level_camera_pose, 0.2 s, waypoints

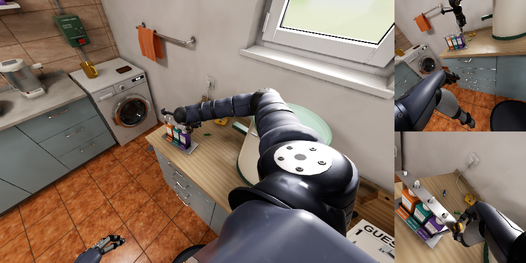R -34 603 571, 0 100 0, 40 0 92, 11, tips 15 28 125, 16 64 125, 7 45 69, -10 42 62, -21 41 56. L -263 631 20, 33 94 7, -7 10 -99, 96, tips 15 12 123, 21 -106 124, 4 -106 125, -13 -107 122, -28 -104 102. Base. Head -44 47. Camera 777, 0 73 68, 100 0 0
R492651393500600500540500592011t500500500i500500500m500500500r500500500l500500500 L434658255533594507493510401096t500500500i500500500m500500500r500500500l500500500 B500500500 E500500

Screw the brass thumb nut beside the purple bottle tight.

R491651393500600500540500592017t499496499i501505500m500500499l500500499
